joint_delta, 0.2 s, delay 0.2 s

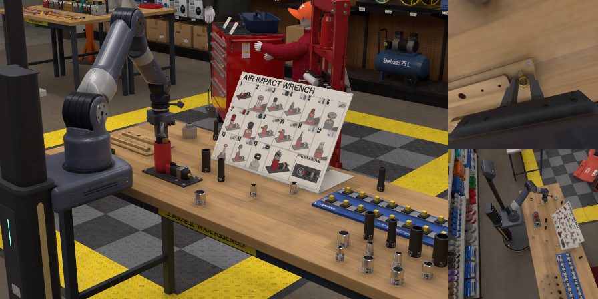R joints -23 56 79 0 45 22, 523 194 27, 0 -1 -100, 1 -100 1, 25. Torso joints 575. Base. Camera -1050 -1661 833, 68 66 -33, 70 -72 0

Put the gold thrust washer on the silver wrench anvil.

R503410507500582497475 B500500500
